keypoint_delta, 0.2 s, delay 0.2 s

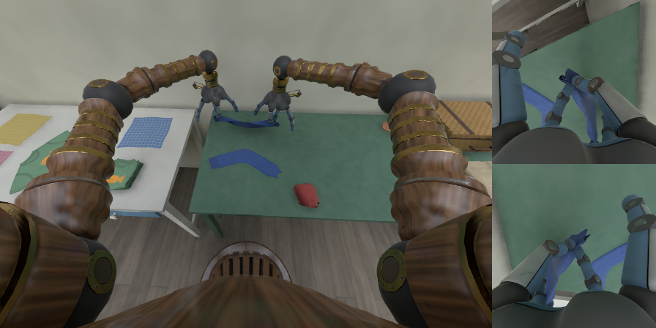R 152 622 702, 0 100 1, -54 1 -84, 0, tips 0 -10 180, 116 0 177, 0 10 181, -116 0 177. L -162 623 752, 0 100 1, -35 -1 94, 0, tips 0 7 180, 116 0 177, 0 -12 179, -115 0 177. Base. Head 0 56. Camera 1547, 0 83 55, 100 0 0

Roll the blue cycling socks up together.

R498480457499500498499500498t500513492i500500500m500482489r500500500 L497479458499501503502501494t500488493i500500500m500516491r499500499 B500500500
